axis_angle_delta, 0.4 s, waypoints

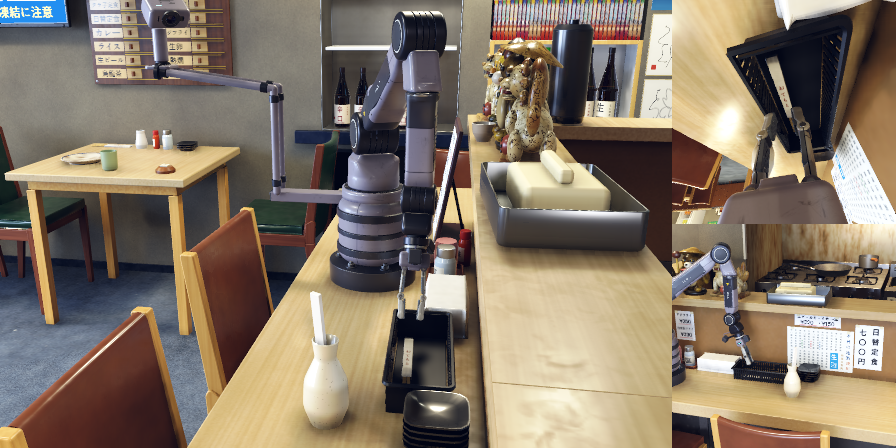R 371 115 828, 37 -2 -93, -4 100 -4, 20. Camera 1449 176 1319, -94 -17 -29, -18 98 -1

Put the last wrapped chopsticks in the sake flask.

position: 0.1 -0.3 -6.3; rotation: -1.00 0.03 -0.05 1.3
